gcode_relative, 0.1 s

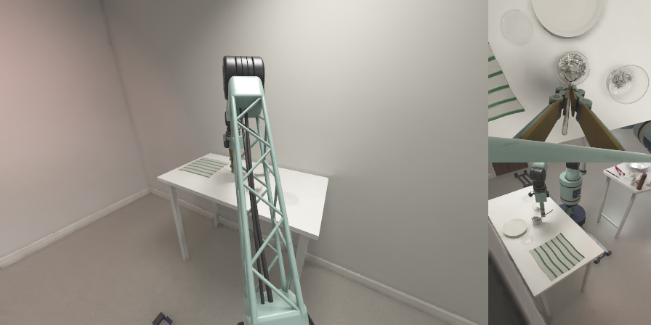R 567 -704 999, 0 -1 -100, -91 41 0, 6. Base. Camera 25 129 1474, 45 -80 -39, -87 -49 0

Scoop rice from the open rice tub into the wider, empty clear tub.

G91 G1 X1.1 Y2.3 Z-0.6 A-3.5 B1.6 C-0.2 S0.0
